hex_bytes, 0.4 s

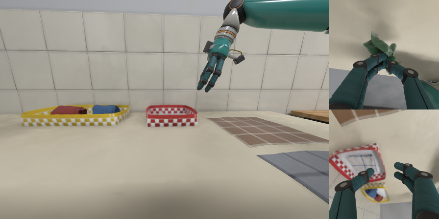R 131 -1 390, -37 93 1, -8 -2 -100, 44, tips 0 -31 146, 12 30 147, -12 30 147. L -505 -84 145, 0 100 1, 99 0 17, 0, tips 0 6 146, 12 -2 147, -12 -4 148. Base. Head -3 12. Camera 935, 0 21 98, 100 0 0

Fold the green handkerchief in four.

8878BA7627FC73986FAAA80080F8008008008008007F28008A3A2C68B80B8036C3FFF800800800800800800800800800800800800800800
